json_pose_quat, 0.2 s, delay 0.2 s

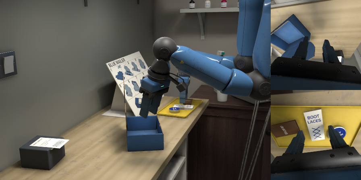R 339 -422 55, 3 -1 -100, 19 98 0, 65. L 485 195 187, 25 -18 -95, 58 81 0, 40. Base. Camera 426 1293 541, 9 -97 -25, -100 -8 -3
{"right": {"position": [0.339, -0.422, 0.055], "rotation": [0.017, 0.094, 0.995, -0.004], "gripper": 0.065}, "left": {"position": [0.485, 0.195, 0.187], "rotation": [0.149, 0.302, 0.940, -0.049], "gripper": 0.040}, "base": [0.000, 0.000, 0.000]}

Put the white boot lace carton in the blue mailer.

{"right": {"position": [0.338, -0.422, 0.042]}}
